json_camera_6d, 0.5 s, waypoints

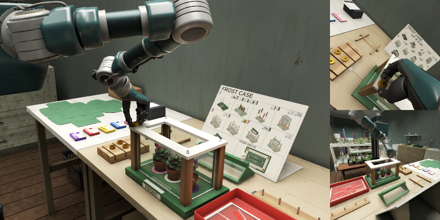R -106 42 1022, 0 95 31, 67 -23 70, 22, tips 15 30 124, 24 69 125, 6 67 126, -10 40 66, -21 39 59. Base. Camera 565, 1 -95 -30
{"arm": {"position": [-0.106, 0.042, 1.022], "rotation": [-0.739, -0.213, 0.640, 0.674, -0.229, 0.702], "gripper": 0.022, "thumb": [0.015, 0.030, 0.124], "index": [0.024, 0.069, 0.125], "middle": [0.006, 0.067, 0.126], "ring": [-0.010, 0.040, 0.066], "little": [-0.021, 0.039, 0.059]}, "base": [0.000, 0.000, 0.000]}

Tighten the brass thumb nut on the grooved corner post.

{"arm": {"position": [-0.105, 0.042, 1.023], "rotation": [-0.552, -0.261, 0.792, 0.834, -0.169, 0.525], "gripper": 0.004, "thumb": [0.016, 0.042, 0.121], "index": [0.023, 0.062, 0.124], "middle": [0.006, 0.058, 0.123], "ring": [-0.010, 0.040, 0.061], "little": [-0.020, 0.040, 0.054]}, "base": [0.000, 0.000, 0.000]}
